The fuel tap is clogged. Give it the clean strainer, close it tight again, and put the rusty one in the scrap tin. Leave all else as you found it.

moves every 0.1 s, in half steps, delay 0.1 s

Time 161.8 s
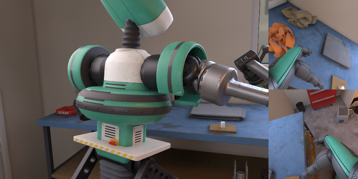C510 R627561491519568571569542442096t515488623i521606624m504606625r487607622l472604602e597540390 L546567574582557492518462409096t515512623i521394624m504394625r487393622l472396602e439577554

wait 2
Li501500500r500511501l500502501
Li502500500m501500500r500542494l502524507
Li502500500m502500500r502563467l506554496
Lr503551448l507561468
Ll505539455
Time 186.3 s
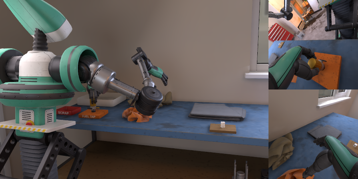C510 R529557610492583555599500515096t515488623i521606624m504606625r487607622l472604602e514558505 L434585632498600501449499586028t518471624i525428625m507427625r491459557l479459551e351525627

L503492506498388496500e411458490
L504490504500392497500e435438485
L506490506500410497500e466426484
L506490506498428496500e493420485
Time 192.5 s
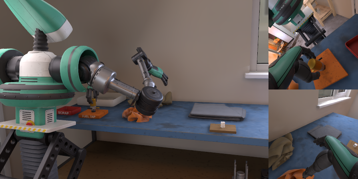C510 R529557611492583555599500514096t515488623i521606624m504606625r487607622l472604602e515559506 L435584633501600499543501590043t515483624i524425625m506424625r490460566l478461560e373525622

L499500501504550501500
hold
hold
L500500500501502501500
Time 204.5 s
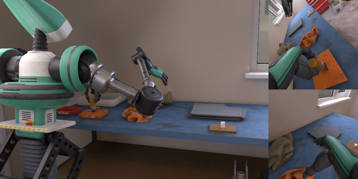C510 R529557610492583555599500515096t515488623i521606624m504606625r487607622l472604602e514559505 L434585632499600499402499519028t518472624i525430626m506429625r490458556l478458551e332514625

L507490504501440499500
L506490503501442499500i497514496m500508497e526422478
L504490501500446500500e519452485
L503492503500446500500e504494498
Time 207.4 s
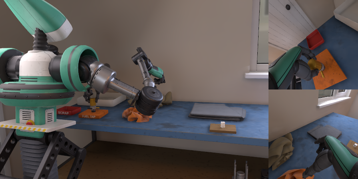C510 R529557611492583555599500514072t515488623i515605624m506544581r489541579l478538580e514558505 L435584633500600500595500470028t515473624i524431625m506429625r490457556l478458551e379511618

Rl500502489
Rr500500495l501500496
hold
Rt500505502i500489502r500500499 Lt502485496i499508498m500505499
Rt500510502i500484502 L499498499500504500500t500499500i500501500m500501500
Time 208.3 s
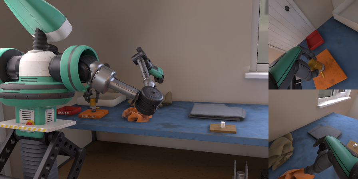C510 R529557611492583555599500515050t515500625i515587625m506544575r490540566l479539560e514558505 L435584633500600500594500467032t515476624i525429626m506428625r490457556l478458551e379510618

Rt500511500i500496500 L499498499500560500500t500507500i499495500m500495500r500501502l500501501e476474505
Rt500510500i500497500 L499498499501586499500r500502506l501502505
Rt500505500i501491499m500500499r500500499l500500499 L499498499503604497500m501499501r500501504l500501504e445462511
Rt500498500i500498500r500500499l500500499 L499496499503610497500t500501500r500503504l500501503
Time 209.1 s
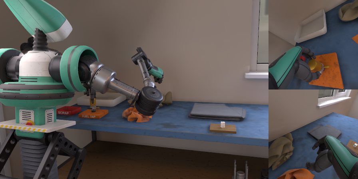C510 R529558610492583555599500515030t515515625i515577626m506544574r490540566l479539560e514559505 L435584633500600500502500400043t515482625i524424626m506424625r490461563l479462557e358499622

L497496500503610497500l500499501
L499496501503608497500e418502497
L500496503503598497500r500499501l500499501e445492492
L500496506501580496500e471484489
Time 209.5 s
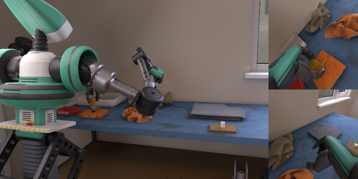C510 R529557611492583555599500515029t515516625i515577626m506544574r490540567l478539560e515559506 L434584632499600500430500429043t515482625i524424626m506425625r490461565l478461559e340499622

L500498506500566497500
L502496507501558499500
L502496507503558497500e472554515
L499498507501560499500
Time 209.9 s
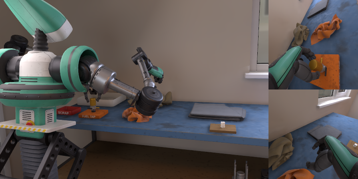C510 R529557610492583555599500515029t515516625i515577626m506544574r490540567l478539560e514559505 L434584632499600500405499469043t515482625i524424626m506425625r490460566l478461559e335497621

L495502509501562499500
L497502506503570500500
L500502503503584500500
L501502501503598500500e550554514
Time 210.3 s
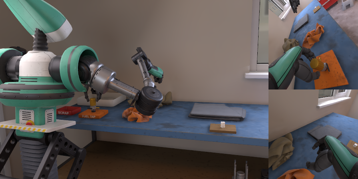C510 R529557611492583555599500515029t515516625i515577626m506544574r490540567l478539560e514559505 L434584633500600500402500520043t515482625i524424626m506425625r490460566l478461559e331513625

L500502500503608500500
L501502499503612500500
L501504499501612501500i500501500e606520499
L501502499503612500500
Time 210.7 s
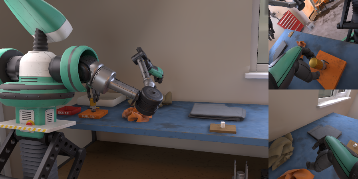C510 R529557611492583555599500514029t515516625i515577626m506544574r490540567l478539560e514559505 L434583633501600501442500582043t515482625i524423626m506425625r490460566l478461559e345524627

L501502499503612500500e616502483
L503504497504612501500
L501502499506612503500
L501500499507606501500e577488471
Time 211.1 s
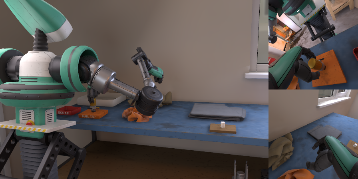C510 R529557611492583555599500514029t515516625i515577626m506544574r490540567l478539560e514559506 L435584633502600499519501598043t515482625i524424626m506425625r490460566l478461559e367525624

L500500500504584501500
L499500501504558501500
L499500501504530501500
hold
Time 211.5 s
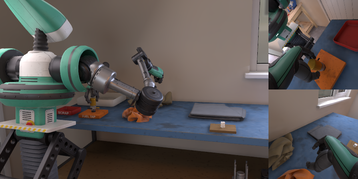C510 R529557610492583555599500514029t515516625i515577626m506544574r490540567l478539560e515559506 L435584633501600499572500570043t515482625i524424626m506425625r490460566l478461559e379524620

L500500500501502501500
hold
L500500500501500501500
Lt500496500i500504500m500503500
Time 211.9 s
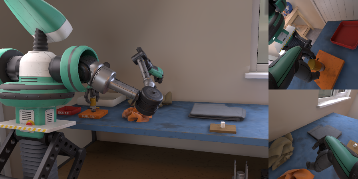C510 R529557611492583555599500515029t515516625i515577626m506544574r490540567l478539560e514559505 L435584633500600499575500566043t515482625i524424626m506425625r490460566l478461559e380524619

Lt500495500i500506500m500505500
Lt500495500i500506500
Lt500495500i500506500m501500500
Lt500495500i500501500
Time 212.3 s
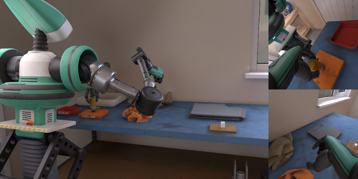C510 R529557611492583555599500515029t515516625i515577626m506544574r490540567l478539560e514559505 L435584633500600500575500566035t515478625i524428626m506427625r490460566l478461559e380524619

Lt500495500m500499500
Lt500498500i500500499
Lt501491498i499510498m500506499r500500499l501500499
Lt501482495i499515497m500511497r500500497l501500497
Lt501483495
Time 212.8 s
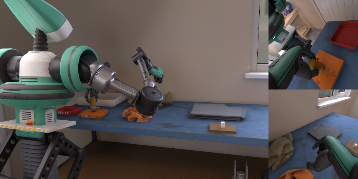C510 R529557611492583555599500515029t515516625i515577626m506544574r490540567l478539560e514559505 L435584633500600500575500566030t515473625i524430626m506427625r490460565l479461559e380524619

L500498500500496500500t501482494r500500497
L500498500500480500500t502480493i498513496m499510496r500500497l501500498
L501498501500458500500t501484495i498511497m500508497l501499498e485500507
L501498501499426499500r500500497l500500498
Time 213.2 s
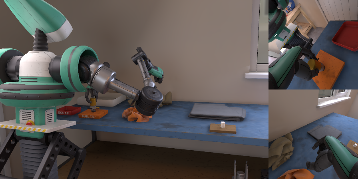C510 R529557611492583555599500515029t515516625i515577626m506544574r490540567l478539560e514559505 L435584633500600500568500573028t515473624i525431626m506428625r490460562l479461556e379524620

L500496503499400499500t502482495i497512497m500510497r500500497l500500498e436506527
L500494503497388500500t502480493i497514496m499512496l500500498
L502494504497386500500t503477493i497516496m499513496r500499498l500499498e400498527
L502492504499386499500r500499498
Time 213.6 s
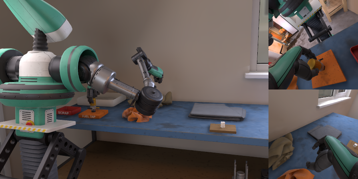C510 R529557610492583555599500515029t515516625i515577626m506544574r490540567l478539560e514559505 L434584633499600501505499600028t516472624i525430626m506428625r490460559l479460553e367525624

L503492506499386499500t501478493l500499499e384486512
L502490507497384497500i497518495r499499499l500499499e387480503
L502490507497384497500e395470494
L503490508498388496500e412458488
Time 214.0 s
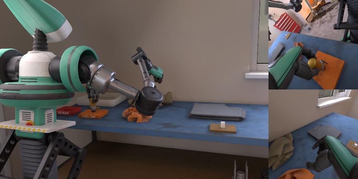C510 R529557610492583555599500515029t515516625i515577626m506544574r490540567l478539560e515559505 L434584632498600500431499572028t518471624i525429626m506428625r490459557l478459551e345523627

L504488507498394496500t499479492r500498499e439432483
L506488506500410497500e470418482
L506488506500428497500e491420480
L507488504500436497500t497476492i496516495m500509497e514416480
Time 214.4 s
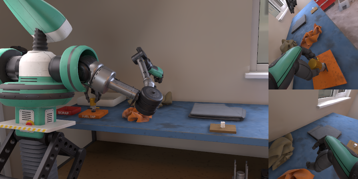C510 R529557610492583555599500514029t515516625i515577626m506544574r490540567l478539560e514559505 L434585632498600500401498511028t518473624i525431626m506430625r490457556l478459551e332511624

L504488504500440497500e525416477
L503490503500442497500e519444482
L503490503499444499500t499474491i497514496e504488496
L502490504500444500500e496520507
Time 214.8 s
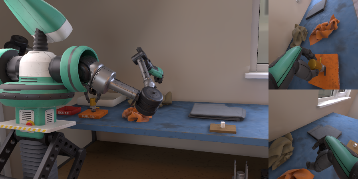C510 R529557610492583555599500514029t515516625i515577626m506544574r490540567l478539560e514559506 L434585632499600499405499468028t515474624i524432626m506430625r490457556l478459551e336497621

L500492506500434500500e500538514
L500492506500412500500e524532515
L500492506499394501500t503475492e558516511
L500494506500386503500e586498505
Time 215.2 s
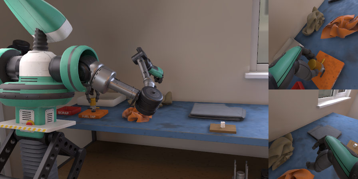C510 R529557610492583555599500514029t515516625i515577626m506544574r490540567l478539560e514559505 L434584632500600499436499423028t514474624i524432626m506430625r490457556l478459551e337502623

L502496504500386503500
L500496503500386503500e602506494
L497496503497386503500
L497496503497386503500e586522488
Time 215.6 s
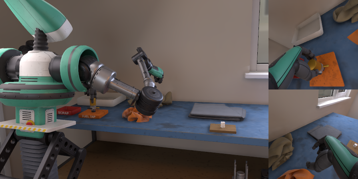C510 R529557610492583555599500514029t515516625i515577626m506544574r490540567l478539560e514558505 L435584633501600500512500401028t514474624i524432626m506430625r490457556l478459551e356504624

L499498501497388503500e580518482
L500500500496388504500
L500500500496396504500e559532484
L499500499497420503500t504475492i498513496
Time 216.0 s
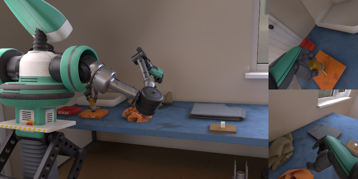C510 R529557611492583555599500514029t515516625i515577626m506544574r490540567l478539560e514559506 L435583633501600500581500441028t514474624i524432626m506429625r490457556l478459551e373509621

L499498499499448501500
L499494499500476500500e511496494
L500490500t503476492i498513496m500509497
Lt503479493i498511496m500508497
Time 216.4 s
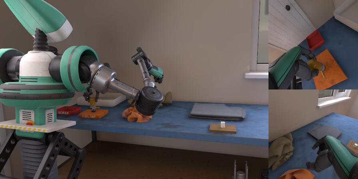C510 R529557611492583555599500515029t515516625i515577626m506544574r490540567l478539560e514559506 L435582633500600500595500470028t514474624i524432626m506429625r490457556l478459551e378512619

Lt502482495i499510497m500506498
L500498500500500500500
Lt502483495
hold
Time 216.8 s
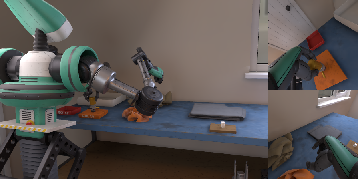C510 R529557611492583555599500515029t515516625i515577626m506544574r490540567l478539560e514559505 L435582633500600500595500469028t515473624i524432625m506429625r490457556l478459551e378511619

L500496500
L500490500
L500484500e498482496
L499478499t502482495i498511497m500508498e501472493
L500468497t503479494i498512497m500509497e504466490
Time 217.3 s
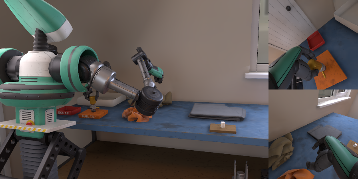C510 R529557611492583555599500515029t515516625i515577626m506544574r490540567l478539560e514559505 L435580633500600500595500469028t515473624i524432625m506429625r490457556l478459551e378510618

R494500500500498500500 L497462500500504500500t503477492i497514496m500510496e497472494
R482500505499496499500 L494460506500512497500t503475492m500511496e482474502
R462502514499490499500 L486462515501524496500e465470505
R434506523496482499500 L477470525501542493500m500510497e447466510
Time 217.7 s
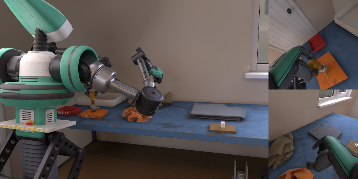C510 R528558611491583555599500516029t515516625i515577626m506544574r490540567l478539560e514558506 L435573633501600500594499466028t515473624i523432625m506429625r490457556l478459551e377503617

R410508531496474499500 L468480536504560490500e423466515
R393506534496470499500 L462486543507574487500e399470517
R382508534496468499500 L456492546508580486500e380488519
R378510536497466500500 L456492546511584486500
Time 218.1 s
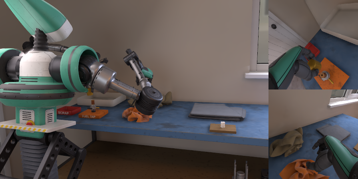C510 R511559617483585550595500532029t515516625i515577626m506544574r490540567l478539560e514560512 L429569640507600500573495432028t515473624i523432625m506429625r490457556l478459551e362497620

R376508534500464500500 L455492548514584485500
R379510532499464501500 L455494548515582484500
R379510529500466503500 L455494548518582484500e361526478
R378510527503466503500 L456494549521582484500e366532467
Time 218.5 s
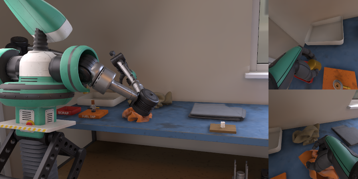C510 R488561623473586544586500552029t515516625i515577626m506544574r490540567l478539560e511565524 L421568649516599500527495404028t515473624i523432625m506429625r490457556l478459551e333499621

R379510526503466503500 L456494549521580484500
R382510523503466503500 L455494548522578485500
R390510520504470504500 L456496546522572485500
R414510515504476504500 L464494541521560487500
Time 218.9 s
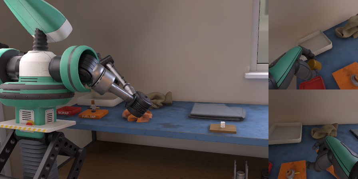C510 R459564629460585536568501573029t515516625i515577626m506544574r490540567l478539560e504569536 L412567659526597499462509408028t515473624i523432625m506429625r490457556l478459551e308507613

R435510510503482503500 L471496536518548490500
R448510508503486503500e486506517 L475496532517542491500
R455514507503488503500e495504509 L474496533517540491500e481542493
R465516505503490503500e490508505 L471498533518540492500e484558496
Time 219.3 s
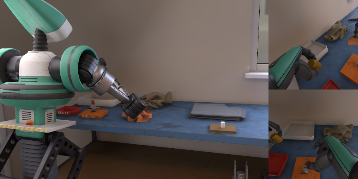C510 R443566631454583531557500582029t515516625i515577626m506544574r490540567l478539560e498572542 L406567666533594499431523432028t515473624i523432625m506429625r490457556l478459551e300512609

R472518504501492501500 L470500532521542492500e494560500
R477518503501494501500e490510499 L471498530521546492500e503556506
R487516502 L466498536525556491500e516558512
R497520500 L461500541531566488500e535552527
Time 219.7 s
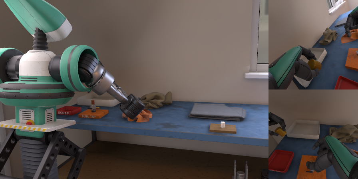C510 R436569633451582530552500586029t515516625i515577626m506544574r490540567l478539560e497573542 L401566673538592499415535460028t515473624i523432625m506429625r490457556l478459551e299524609

R501508501 L460494548536574485500
L460496548541574486500
L463498542539568488500e595528551
L468500536534560491500e610520547
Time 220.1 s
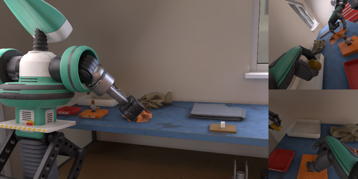C510 R436572633451582530551500586029t515516625i515577626m506544574r490540567l478539560e496575541 L393566682547588499413547515028t515473624i523432625m506429625r490457556l478459551e309533616

L478502523524544492500e597502540
L489502514517528497500
L493498507510514501500t502476492
L499496501503506503500
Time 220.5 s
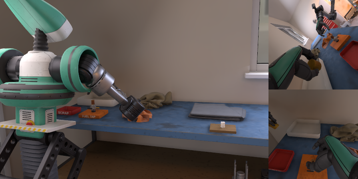C510 R436572633451582530552500586029t515516625i515577626m506544574r490540567l478539560e496575541 L388565688554584498427548548028t515473624i523432625m506429625r490457556l478459551e327535624

hold
hold
R497506497t500503500i500497500
R493512493t500506500i500495500
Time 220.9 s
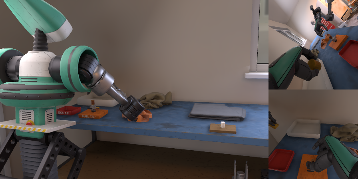C510 R436572633451582530552500586029t515516625i515577626m506544574r490540567l478539560e496575541 L387565688553585498429546553028t515473624i523432625m506429625r490457556l478459551e330534625

R487522490i500495500
R484532488t500505499i500495499r500500499l501500499
R484538488t500514497i501486497m500500498r500500497l501500498
R488536492t500501500i499500500m500500501r500500499l501500500
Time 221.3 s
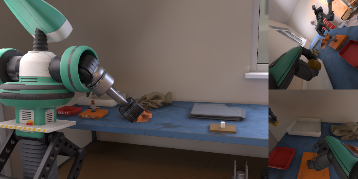C510 R433577631451582530551500586021t516522625i515572625m506544574r490540566l479539560e495577539 L387565688553585498428546553028t515473624i523432625m506429625r490457556l478459551e330534625

R496534496i500504501m500500501r500500501
R499530499l500500501
R500520500
R500512500
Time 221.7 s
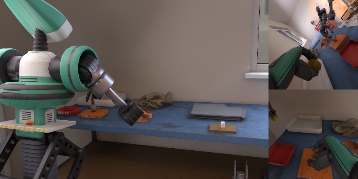C510 R432584630451582530551500586019t515523624i515571625m506544574r490540566l479539560e495579535 L387565688553585498428546553028t515473624i523432625m506429625r490457556l478459551e330534625

R500506500
hold
hold
hold
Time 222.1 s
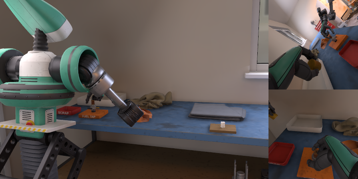C510 R432586630451582530551500586020t515523625i516572625m506544574r490540566l479539560e495579534 L387565688553585498428546553028t515473624i523432625m506429625r490457556l478459551e330534625

hold
hold
Lt501476492i499514496
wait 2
R499486499t500495500i500505500
R499472499t500494500
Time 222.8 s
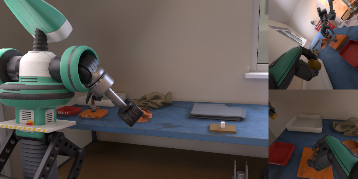C510 R432586630451582530551500586020t515523625i516572625m506544574r490540566l479539560e494579534 L387565688553585498428546553028t514473624i524432625m506429625r490457556l478459551e330534625

R500456497
R501450499
R500452500
R499464499e503486523
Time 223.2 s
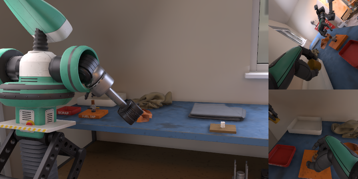C510 R432578630451582530552500586028t515517625i516576626m506544574r490540566l479539560e494578538 L387565688553585498428546553028t514473624i524432625m506429625r490457556l478459551e330534625

R499480499
Lt503476492i497514496
hold
hold
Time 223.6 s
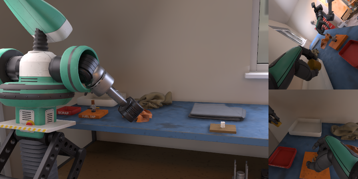C510 R432573630451582530552500586028t515517625i516577626m506544574r490540566l479539560e495576541 L387565688553585498428546553028t514473624i524432625m506429625r490457556l478459551e330534625

R504506501t500505500i500495500
R511512503t500511499i500491499m500500499r500500499l500500499
R519524507t500503500i500498500m499500500l500500499
R523532508t500505499i500496499m499500500
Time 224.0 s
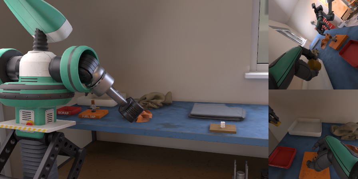C510 R433574630451582530551500586021t515521624i516572625m506544574r490540566l479539560e495576540 L387565688553585498428546553028t514473624i523432625m506429625r490457556l478459551e330534625

R521538506t500498500i500501500m500500501l500500501
R516538504r500500501l500500501 Lt504475492
R507536501i499501501
R501530501
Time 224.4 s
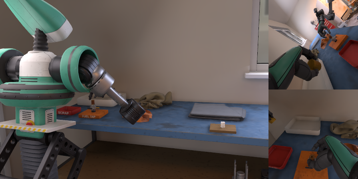C510 R437582631451582529551500586019t515523624i516571625m506544574r490540566l479539560e497577535 L387565688553585498428546553028t514473624i523432625m506429625r490457556l478459551e330534625

R500522500
R500514500
R500506500
hold
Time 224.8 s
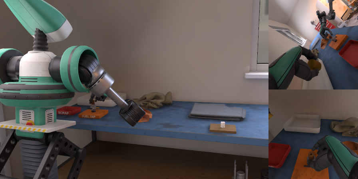C510 R437587631451582529551500586020t515522624i515572626m506544574r490540566l478539560e497578532 L387565688553585498428546553028t515473624i523432625m506429625r490457556l478459551e330534625

hold
Rt500504500i500493499
hold
Rt500504500
Rt500503500i500496500
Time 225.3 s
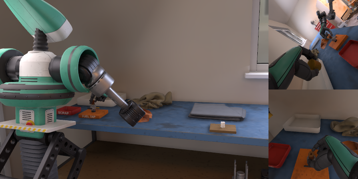C510 R437587632451582530551500586015t515525624i515567625m506544574r490540566l478539560e496578532 L387565688553585498428546553028t515473624i523432625m506429625r490457556l478459551e330534625

Rt499503500i500496500
Rt499503500
Rt500504500i501496500
Rt500504500i500496500
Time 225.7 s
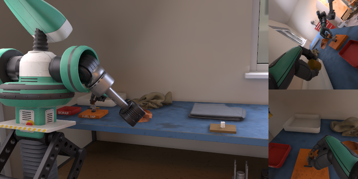C510 R437587632451582530551500586009t515528624i515562625m506544574r490540566l478539560e496578532 L387565688553585498428546553028t515473624i523432625m506429625r490457556l478459551e330534625

Rt500499500i500496500
Ri500496500
Rt501506499i501496499m500500499r500500499l500500499 L500500500
Rt501513497i501492497m500500497r500500497l501500497
